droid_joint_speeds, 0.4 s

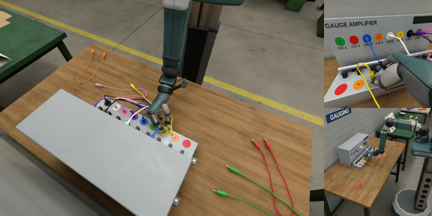R joints 0 76 98 -53 57, 672 41 888, 52 51 -69, 74 -66 7, 1, tips 18 34 125, 27 55 126, 6 45 63. Torso joints 829. Camera 929 135 1447, -51 -20 -83, -35 94 -1

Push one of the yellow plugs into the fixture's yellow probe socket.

[-0.01, -0.21, 0.03, 0.47, -0.29, 0.96, -0.005, -0.053, 0.017, -0.010, 0.059, 0.020, 0.000, -0.004, 0.025, 0.000]
